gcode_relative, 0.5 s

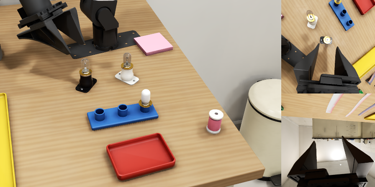R 281 -300 129, 84 2 -55, -14 98 -17, 75. L 180 178 98, 45 26 -85, 57 -82 5, 48. Camera 907 -44 572, -69 37 -63, 45 89 3

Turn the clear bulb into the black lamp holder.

T2 G91 G1 X-2.9 Y-1.2 Z8.0 A0.0 B0.0 C0.0 S48.1
